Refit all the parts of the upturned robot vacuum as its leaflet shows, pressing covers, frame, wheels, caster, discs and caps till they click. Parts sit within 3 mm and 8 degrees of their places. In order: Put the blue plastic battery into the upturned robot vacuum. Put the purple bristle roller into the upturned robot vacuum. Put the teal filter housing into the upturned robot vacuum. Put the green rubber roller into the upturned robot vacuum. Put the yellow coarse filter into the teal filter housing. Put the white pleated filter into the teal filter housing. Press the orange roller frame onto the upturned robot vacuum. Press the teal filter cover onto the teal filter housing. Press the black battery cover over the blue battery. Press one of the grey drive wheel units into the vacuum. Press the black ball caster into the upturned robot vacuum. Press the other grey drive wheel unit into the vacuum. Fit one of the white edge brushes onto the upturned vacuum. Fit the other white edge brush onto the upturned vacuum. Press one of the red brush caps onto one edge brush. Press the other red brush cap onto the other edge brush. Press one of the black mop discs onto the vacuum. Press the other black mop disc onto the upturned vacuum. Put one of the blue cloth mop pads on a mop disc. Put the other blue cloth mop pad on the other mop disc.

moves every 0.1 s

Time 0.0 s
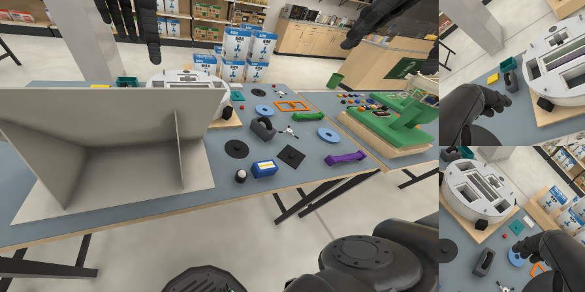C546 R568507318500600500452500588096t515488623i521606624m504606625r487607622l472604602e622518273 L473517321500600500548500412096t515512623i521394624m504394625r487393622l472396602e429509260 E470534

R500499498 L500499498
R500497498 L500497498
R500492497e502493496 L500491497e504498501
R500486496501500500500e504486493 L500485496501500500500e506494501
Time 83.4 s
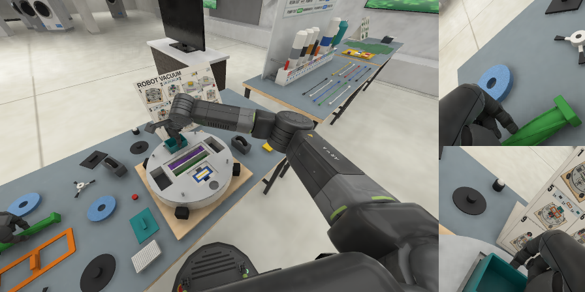C548 R455610359501600499435501576032t516514624i515578626m506545562r490543556l478541551e549567325 L346632279500600500563500422012t515474625i515437626m507456574r490459566l478460559e370551188 E489546

R501506499 Lt502481494i503517494m500500497
Lt501481494i502517494m500500497r500500497
Lm500500497r500500497l501500498
Lm500500497l501500498
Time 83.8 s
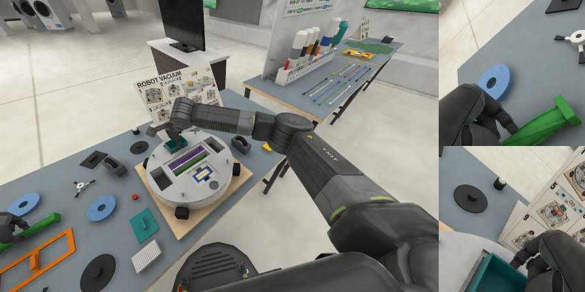C548 R455612358501600500435500576032t516514624i515578626m506545562r490543556l478541551e549568325 L346632279500600500563500422011t515472624i515437626m507456570r490460562l479460556e370551188 E489546

Lt502482495i503518494m500500497r500500497l500500498
Rt501514498i501486498 L501497500
R501500499t500505500i500495500 L502488501m500500497r500499497l500500498
R501501499t500499500i500501500 L505479502
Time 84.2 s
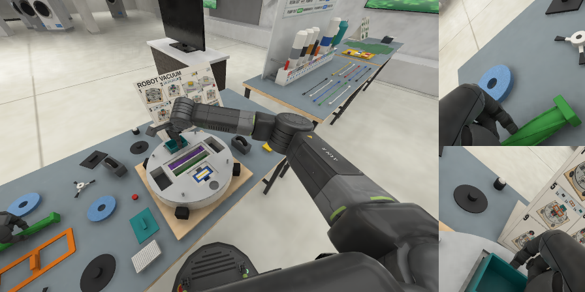C548 R455612358501600500435500576033t516514624i515578626m506545562r490543556l478541551e549568325 L347630279500600500563500422011t515473624i515437626m507456566r490460559l479460553e371551188 E489546

Rt500499500i500501500 L519477508m500500497r500499498l500499498
Rt500498500i500502500 L535480515499500500500
Rt500498500i500502500 L546482522
R502498501t500495500i500506500m500499502r500499501l500499501 L553483525499500499500m500499499r500499499l500499499
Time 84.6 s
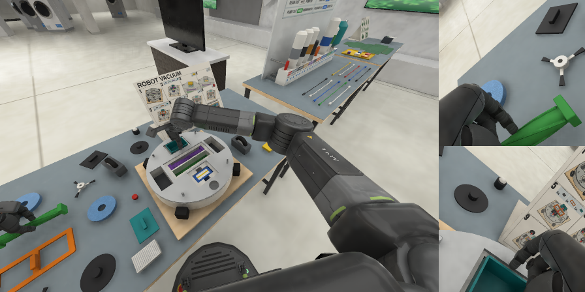C548 R455612358501600500435500576037t516511625i515581626m506545562r490543556l478541551e549568325 L359622285500600499563499422011t515473624i515437626m507456564r490459557l478459552e370551190 E489546

R505491501m500499506r500498504l501497503 L555484526498499499500
R511485502t499497500r500499503l500498505 L555484525498499499500
R525487503m500500506r500499506 L556484525498500499500
R540493506m500500506r500499505l500500502 L555484525
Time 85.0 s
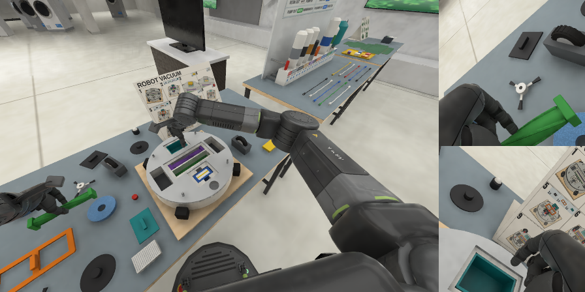C548 R460608359501600500435500576043t515507625i515586626m506544569r490541560l478539555e554566325 L382616295501600497564497423011t515473624i515437626m507455563r490458556l478459551e365552206 E489546

R552498507r500499505l500501503 L556484525499500499500
R558500508t500502500i500499500m500500504r500500503l501500504e552499494 L556484525498499499500e497498565
R560501508t500504500i500497500m500500501l501500503e553497490 L556484525e502494571
R561501508t500501500i500500499m500500501e552498486 L555484525498500499500
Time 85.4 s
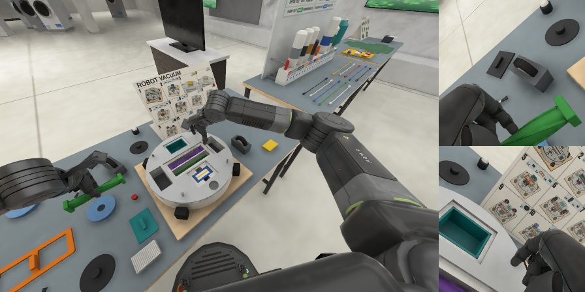C548 R483608362501600501435500576041t515509625i515585626m506544574r490540566l479539559e575566322 L405609305502600495564495424011t515473624i515437626m507455563r490458556l478459551e363551233 E489546

R561500508t500504500i500497500e551498483 L556487525
R560501508t500499500i500501500e548498480 L556491525498500499500
R560502508e545498477 L557495525
R560504508e543497475 L557497525499500499500
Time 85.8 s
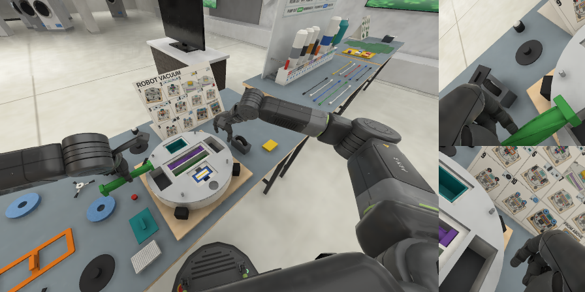C548 R508609365501600501435500576039t515510625i515584626m506544574r490540566l479539559e595565313 L428606316504600492564492424011t515473624i515437626m507455563r490458556l478459551e373548263 E489546

R560505508e539497474 L557499524499499499500
R560506508e536497473 L557498525499499498500
R558507508500500501500e531497473 L556498525499500498500
R558511507e528497473 L554499524498500499500
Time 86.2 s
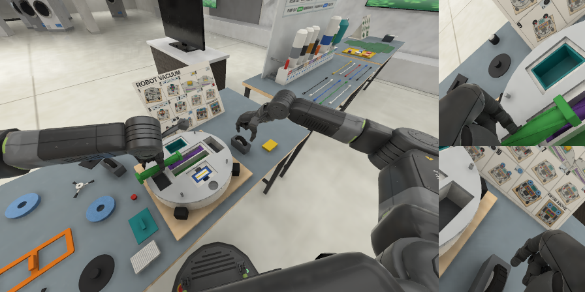C548 R532612369500600500434500576040t515509625i515585626m506544574r490540566l479539559e610564302 L452605326506599490565489425011t515473624i515437626m507455563r490458556l478459551e391549285 E489546

R558512507 L549499522499500499500
R555514507 L542500518
R549513507 L531503513500500499500
R540512505 L521504509
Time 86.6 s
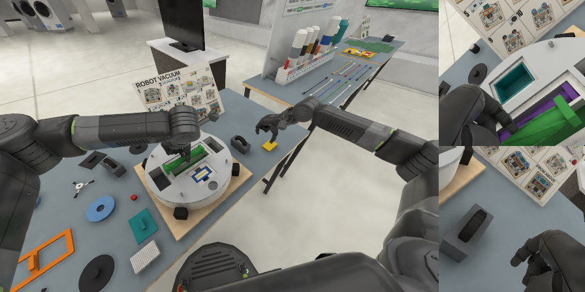C548 R555618372500600500435500576040t515509625i515585626m506544574r490540566l479539559e618563292 L470606334506599488565487425011t515473624i515437626m507455563r490458556l478459551e408550296 E489546

R530511503 L510503505
R521509502
R510505500
R503501500
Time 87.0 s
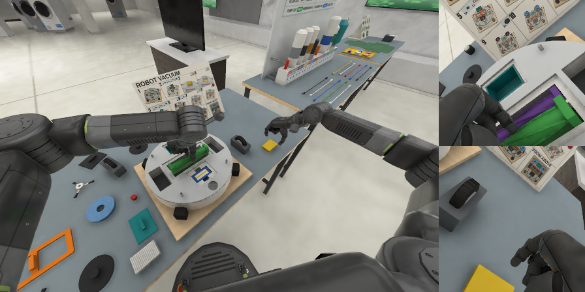C548 R566622373500600500434500576040t515509625i515585626m506544574r490540566l479539559e620564289 L473607336507599489565487425011t515473624i515437626m507455563r490458556l478459551e410551298 E489546

hold
hold
hold
hold
R498498498 L498499498
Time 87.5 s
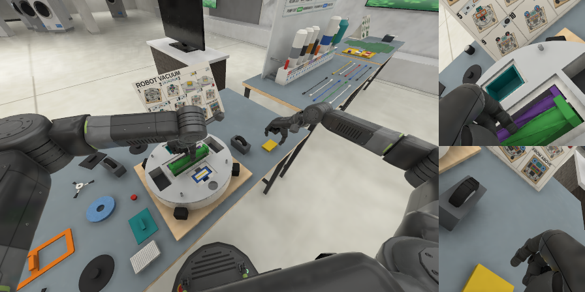C548 R566622373500600500435500576040t515509625i515585626m506544574r490540566l479539559e620564289 L473607336507599489565487425011t515473624i515437626m507455563r490458556l478459551e410551298 E489546

R497498498 L497499497
hold
hold
hold
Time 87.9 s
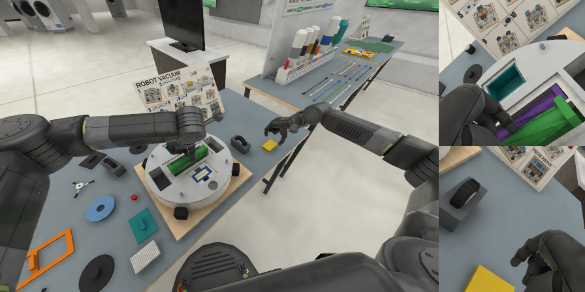C548 R565622373500600500435500576040t515509625i515585626m506544574r490540566l479539559e620564289 L472607335507599489565487425011t515473624i515437626m507455563r490458556l478459551e410551298 E489546

R498507499 L500505500499499500500
R497516500 L500510501499498501500
R497520499 L500511501e504503502
R498517499t500502500i500498500 L500507500
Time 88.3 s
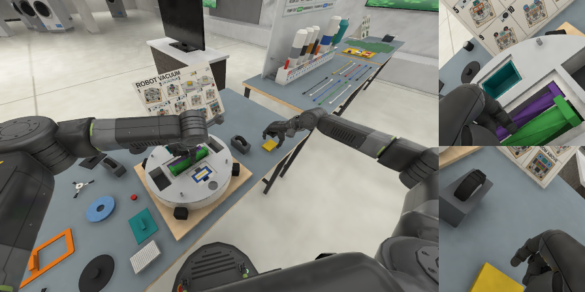C548 R564629373500600500434500576040t515509625i515585626m506544574r490540566l479539559e619566290 L472611336506599488566487426011t515473624i515437626m507455563r490458556l478459551e411552298 E489546

R500513499t500504500i500496500 L500503500501500499500
R500509499i500496500 L501501500t503481495i503517494r500499500
R499505499t500504500i500495500 L500500500501500499500
R499503499t500503500i500495500 L499501500502500499500
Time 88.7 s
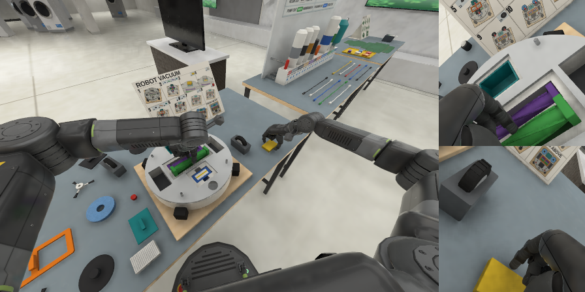C548 R564633373500600500435500576033t515513625i515579626m506544574r490540566l479539559e619568290 L473612336507599489566487426011t515472624i515437626m507455563r490457556l478459551e411553298 E489546

Rt500503500i500495500 L498501500503500500500
Rt500503500i500495500 L498500500503500502500
Rt500504500i500495500 L499500498505500504500
Rt500504500i500494500 L500500496507500505500
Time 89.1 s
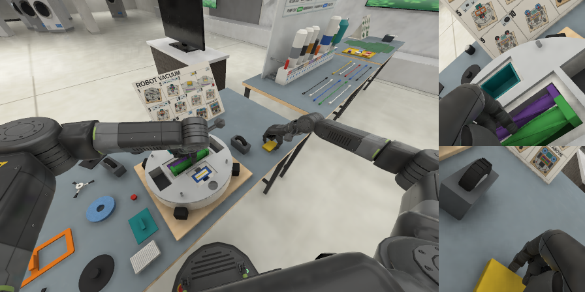C548 R564633373500600500435500576028t515516625i515574626m506544574r490540566l479539559e618568290 L472613336503600495566494425011t515473624i516437626m507455563r490457556l478459551e412553298 E489546

Ri500496499 L501500496506500505500
Rt501510499i501490498m500500498r500500498l500500499 L501499497504500503500
Rt501517497i502484496m500500497r500500497l500500497
Rt501518496i502484496m500500497
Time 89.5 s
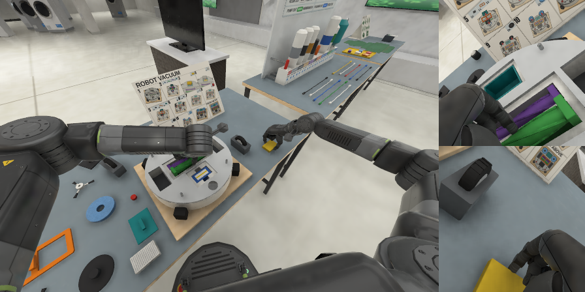C548 R564633373500600500435500576026t515517625i515573625m506544572r490540564l479539557e618568290 L473613336500600500566500425011t515472624i516437626m507455563r490457556l478459551e413553299 E489546

Rt501519496i502482496m500500497r500500497l501501497
Rm500500497r500500497
R499497499m500500497l501501498 Lt502486496i502513496
R499488499m500500497r500500497l500500498 L499500499t501495499i501504499
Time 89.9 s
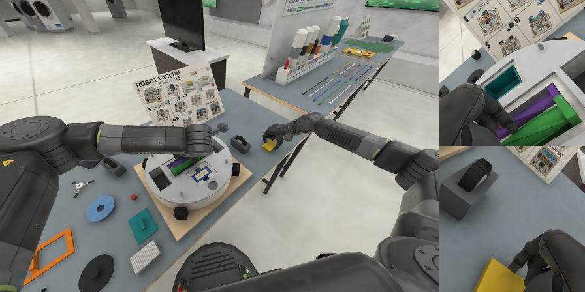C548 R564633373500600500434500576026t515517624i515573625m506544568r490540561l479540554e618568290 L473613336500600500566500425011t515473624i516437626m507455563r490457556l478459551e414553299 E489546

R495477500500499500500e501490502 Lt500501500i500499500
R482470502499499500500m500500497r500501497l500500498 L499500499t500501500i500499500
R466468505498500501500 Lt500502500i500499500
R454468507497500501500m500500497l500501498 Lt500503500i500496500m500500502r500501501l500501501
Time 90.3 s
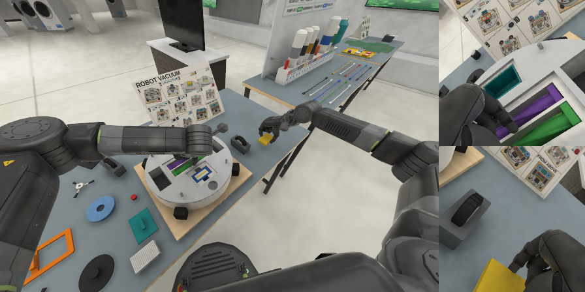C548 R555621375499600498434501575026t515518624i515573625m506544565r490541558l479540552e616565294 L473613336500600500566500425014t515474625i516435626m507455563r490457556l478459551e413553299 E489546

R447467508497500501500r499501499 L499498499t500502500m500501505r500502504
R443471506497500501500 L499489499t500506500i500492500m500502507r500501503l501502505e503485501
R441477503497500502500 L497478498t500511500i500489500m499501507r500501507l501501504e501473500
R440484500497500502500m500501499r500501499l500501500 L487473494500503500500t500515500i500485500m499500506e489474494
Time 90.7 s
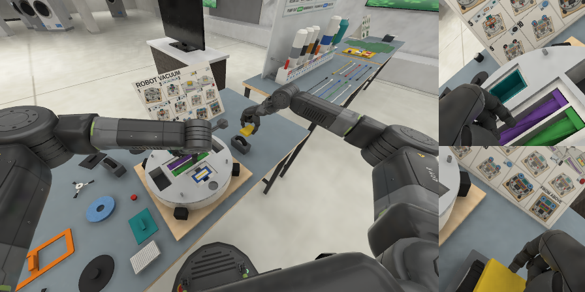C548 R531610378497600493434503575026t515518624i515573625m506544563r490542557l478541551e605564306 L472608335500600500566500425027t515483625i516424626m506457571r490459562l479461555e414547299 E489546

R438489498497500502500 L474474489500506500500l500500502e471480485
R436490495497500502500 L460480485500509500500m500500502r500500502e455487475
R436490492497500501500 L449488482500511500500r500500502l500500502e446491465
R437491489497500501500 L445494480500512500500m500500501e442496456
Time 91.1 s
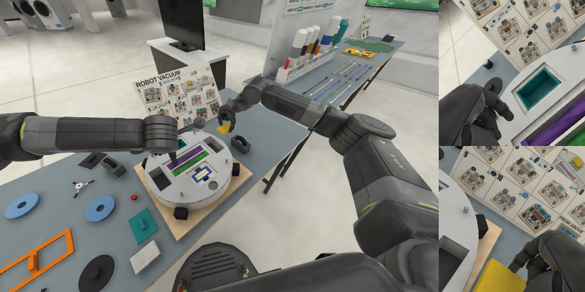C548 R505606376495599488434505575026t515518624i515573625m506545563r490543556l478542551e589563316 L455601330500600500555500416040t515492625i516416626m506456574r490459566l478461557e397541289 E489546

R438491486497500502500e459496517 L445494480500513500500l500500502
R440491483497499502500e458495514 L445494480500513500500e446506442
R441491481497500502500e457496512 L445493480500512500500i499499500
R442493478496500502500e457498510 L445494480499512500500l501500501
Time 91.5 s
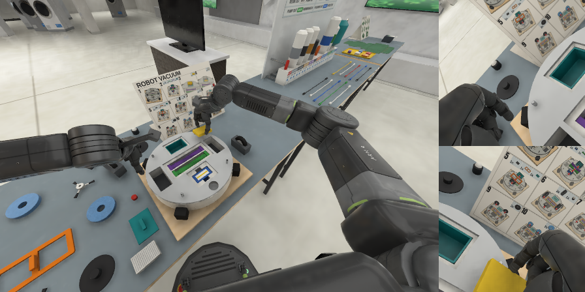C548 R479604369492598483433507574026t515518624i515573625m506545563r490543556l478542551e572562323 L432599322500600500539500408041t515492625i515416626m506456574r490459566l478461559e374543265 E489546

R444496476497500502500e458499507 L445494481500513500500
R450500476497500502500e462501504 L445494480500513500500
R458503478 L445494480500513501500
R470506483498500501500 L447494481500512501500
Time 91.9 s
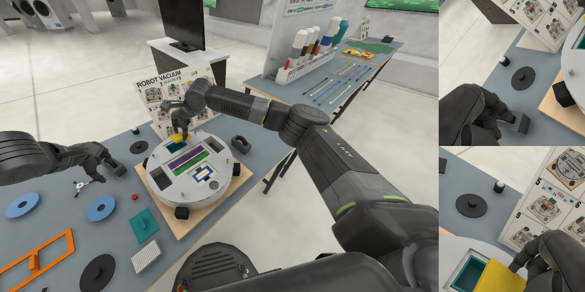C548 R459604360491597479433509574026t515518624i515573625m506545563r490543556l478542551e556562325 L408597314500600500521500402041t515492625i515415626m506456574r490459566l479461559e363546233 E489546

R480507488 L450494482500512500500
R491505493 L455495484500511500500
R498502497500500501500 L461496486500509500500
L470499489500507501500
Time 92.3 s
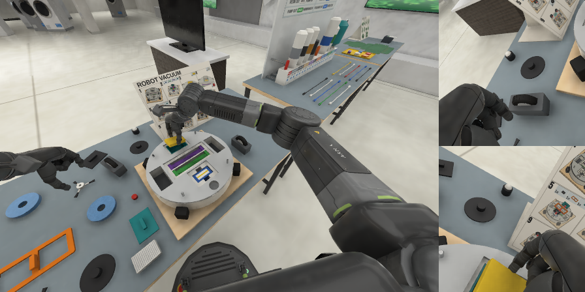C548 R455606358490597478433510574026t515518624i515573625m506545563r490543556l478542551e552564325 L390595308500600500506500400041t515492625i515415626m506456574r490459566l479461559e363551212 E489546

L479501492500505501500
L489501495500503500500
L497500498
hold
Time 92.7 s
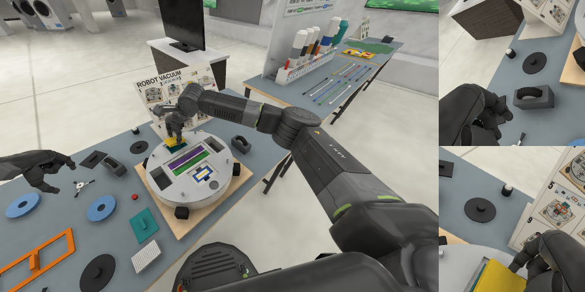C548 R455606358490597478433509574026t515518624i515573625m506545563r490543556l478542551e552564325 L385596307500600500503500400041t515492625i515415626m506456574r490459566l479461559e364552207 E489546

hold
hold
hold
R502499500
R503499500 L503498500
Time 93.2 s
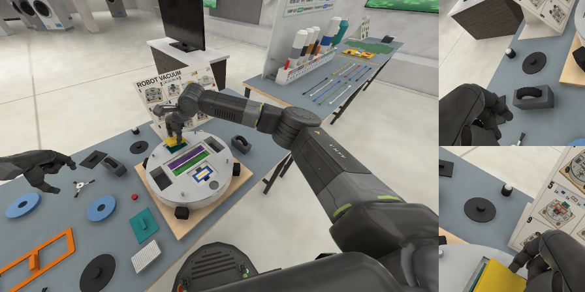C548 R455606358490597478433509574026t515518624i515573625m506545563r490543556l478542551e552564325 L386596307500600500503500400041t515492625i515415626m506456574r490459566l479461559e364551207 E489546

hold
hold
hold
R500506500499500499500 L501499499
R499513501499501499500
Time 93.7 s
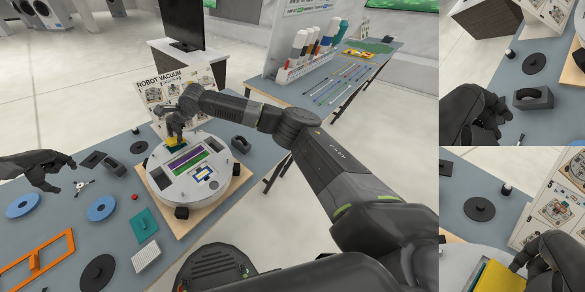C548 R455607358490597478433510574026t515518624i515573625m506545563r490543556l478542551e552564325 L386596307500600500503500400041t515492625i515415626m506456574r490459566l479461559e364551208 E489546

R500513500
R501507500
R501503501
R500501502
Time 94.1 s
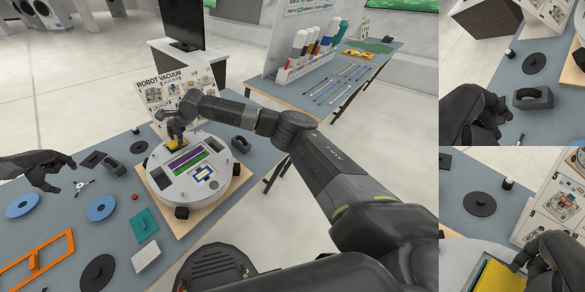C548 R455611358490597477434511574026t515518624i515573625m506545563r490543556l478542551e551566325 L386596307500600500503500400041t515492625i515415626m506456574r490459566l479461559e364551208 E489546

R501501501502501501500
R502501499504501503500
R504501499505501504500
R504501498504501504500
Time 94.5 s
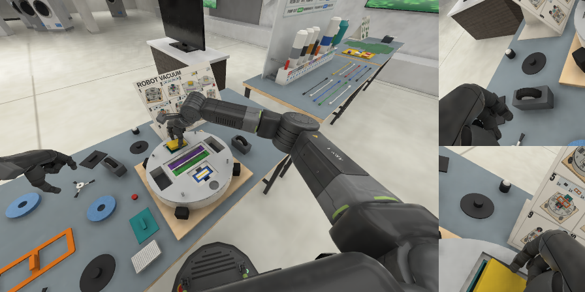C548 R455612359487597482434505575026t515518624i515573625m506545563r490543556l478542551e553568325 L386596307500600500503500400041t515492625i515415626m506456574r490459566l479461559e364551208 E489546

R503501498503501503500
hold
hold
hold
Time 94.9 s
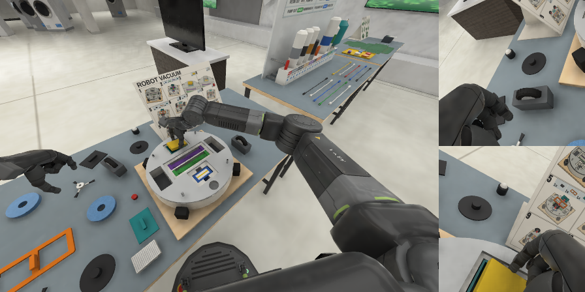C548 R456613359485598484435502576026t515518624i515573625m506545563r490543556l478542551e555569324 L386596307500600500503500400041t515492625i515415626m506456574r490459566l479461559e364551208 E489546

Rt501509499i501491499 L500507489
R501500499t499500500i500500501 L499516477
R501500499t500499500i500501500 L498525465
Rt500498500i500501500 L498529460e514509459
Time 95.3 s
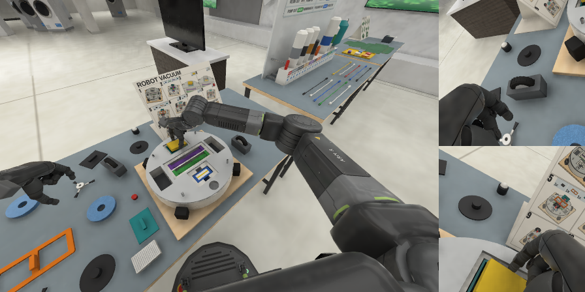C548 R456613358485598484435502576029t515516624i515575626m506545563r490543556l478542551e555569324 L385603299500600500503500400041t515492625i515415626m506456574r490459566l479461559e366553198 E489546

Rt500498500i500501499e501497500 L497530459e517510458
R502497500t500497500i500502500 L498528463e518507462
R502488500t500493500i500507500m500499504r500499502l501498502 L498523472500500501500e514502473
R503480497t500503500i500497500m500498512r500498510l501497509 L499520479
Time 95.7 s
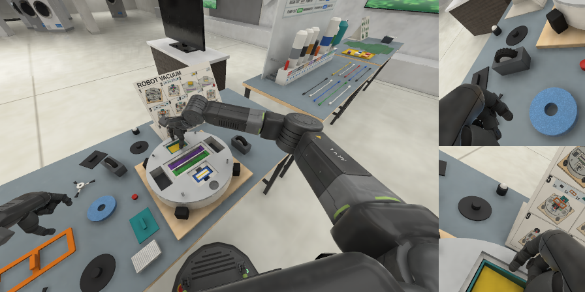C548 R456612359485598484435502576033t515513624i515578626m506545563r490542557l478542551e555568325 L383615284499600500503500400041t515492625i515415626m506456574r490459566l479461559e373556183 E489546

R509474489501501500500t500506500 L500510490
R518475479501502500500i500495500
R531481472501503499500t500505500i500495500r500500502
R543488471501503498500t500504500
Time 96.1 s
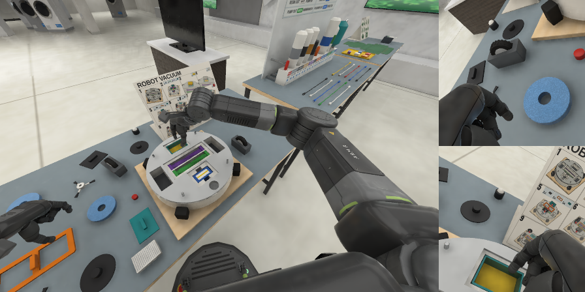C548 R463602351485598486437501578024t515519624i515573626m506543574r490541566l479539560e564564325 L383618281499600500503500400041t515492625i515415626m506456574r490459566l479461559e375556181 E489546

R551493482501504498500t500504500e547494492
R553495497501504498500i500496499e546493490
R547496511501503498500t501509498i501490498m500500498r500500498l500500498e539495489
R539498518500502498500t500501500i500501500m500501500r500499500l500500499e529496490
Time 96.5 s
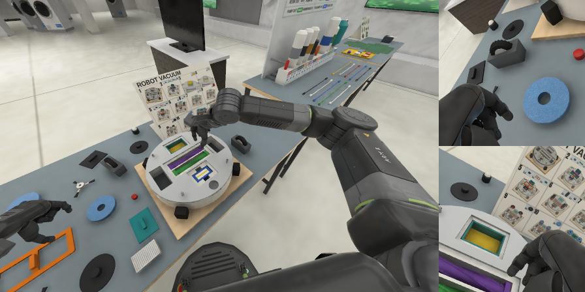C548 R483600348486599490442500581016t515524624i516567625m507543574r490540566l479539560e582561321 L383618281499600500503500400041t515492625i515415626m506456574r490459566l479461559e374556181 E489546

R528500519500502499500r500500501
R519503515500501499500i499505501r500500501l500500501
R510502509
L501499500
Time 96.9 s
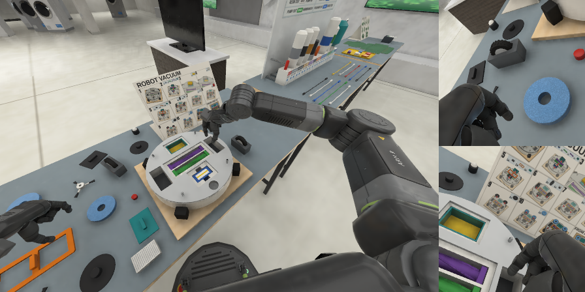C548 R492600354487599490443501582019t515523624i515570625m507544574r490540566l478539559e588561318 L383618281499600500503500400041t515492625i515415626m506456574r490459566l479461559e374556181 E489546

hold
R501500500
hold
hold
R501500501 L501499501
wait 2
R501500500
hold
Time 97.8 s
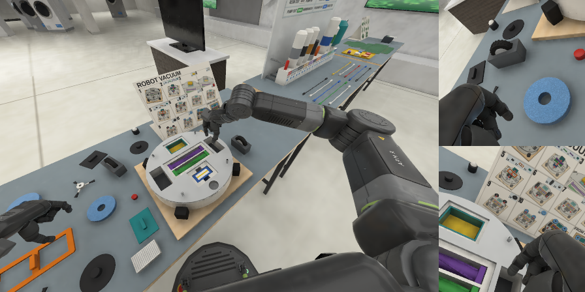C548 R492601355488599490443501582019t515523624i515570626m507544574r490540566l478539560e588561318 L383618282499600500503500400041t515492625i515415626m506456574r490459566l479461559e374556181 E489546

hold
B501498502
B503491508
L501499501 B506481516
B509471525
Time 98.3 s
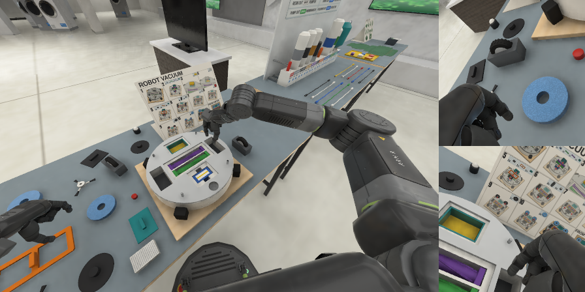C548 R493601355488599490443501582019t515523624i515570626m507544574r490540566l478539560e590561319 L384618282500600500503500400041t515492625i515415626m506456574r490459566l479461559e376556182 E489546

B512461533
B514453539
R501500502500501500500 B517447544
B519443549
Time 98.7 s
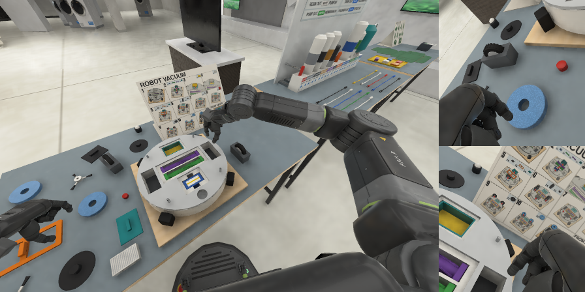C548 R492601355487599490443501582019t515523624i515570626m507544574r490540566l478539560e589561319 L383618282499600500503500400041t515492625i515415626m506456574r490459566l479461559e374556182 E489546

B521439553
B522436555
B522436555
B521437555
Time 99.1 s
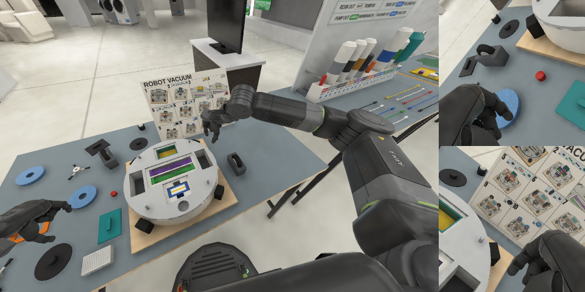C548 R492601355488599491443501582019t515523624i515570626m507544574r490540566l478539560e588561319 L383618282499600500503500400041t515492625i515415626m506456574r490459566l479461559e374556181 E489546

R501500501 B520441551
B519445547
B517450543
B514458537
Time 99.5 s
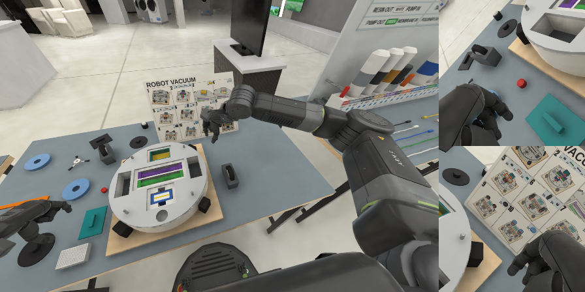C548 R492601355488599490443501582019t515523624i515570626m507544574r490540566l478539560e587561318 L382618282499600500503500400041t515492625i515415626m506456574r490459566l479461559e373556181 E488546

B510466529
B507475521
B504485513
hold
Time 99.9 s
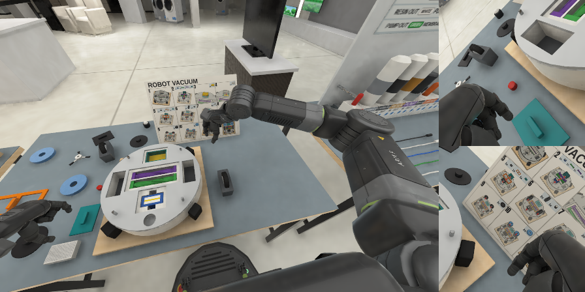C548 R491601355487599490443501582019t515523624i515570626m507544574r490540566l478539560e587561318 L382618281499600500503500400041t515492625i515415626m506456574r490459566l479461559e373556181 E488546

hold
hold
hold
hold
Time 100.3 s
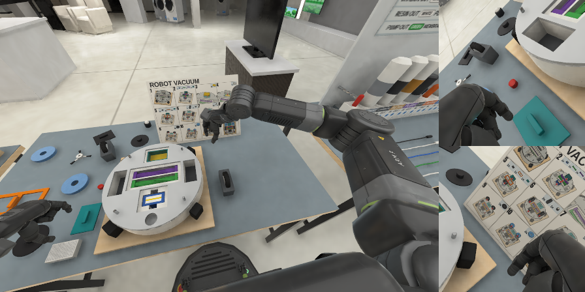C548 R492601355488599491443501582019t515523624i515570626m507544574r490540566l478539560e589561319 L383618282499600500503500400041t515492625i515415626m506456574r490459566l479461559e375556181 E489546

L503499491500497500500
L502501481500494500500
L501503473500492500500
L501504471500492500500e522501472
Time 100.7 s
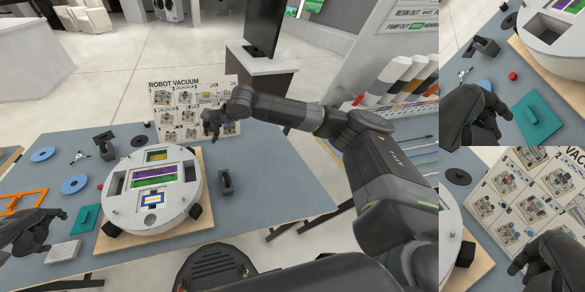C548 R492601355488599490443501582019t515523624i515570626m507544574r490540566l478539560e588561318 L383619275499600500510500400041t515492625i515415626m506456574r490459566l479461559e379556174 E489546

L502505475500493500500e521503475
L502505483500495500500e515502484
L501503491e508500493
Le503500498
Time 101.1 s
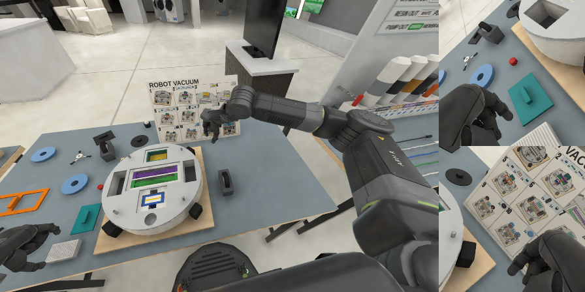C548 R492601355488599491443501582019t515523624i515570626m507544574r490540566l478539560e588561319 L383621267499600500517501402041t515492625i515415626m506456574r490459566l479461559e385556167 E489546

L501500501
hold
L501500501
L502509500499499499500
